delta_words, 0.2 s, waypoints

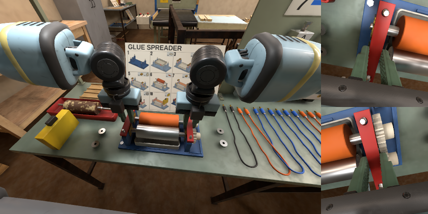R 101 326 237, 1 100 1, 99 -1 -11, 19. L -118 326 259, 0 100 0, 99 0 -10, 19. Base. Head 6 46. Camera 428, 0 72 70, 100 0 0

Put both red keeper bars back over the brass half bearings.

R down 5 close 19 L down 4 tipaway 0 close 19
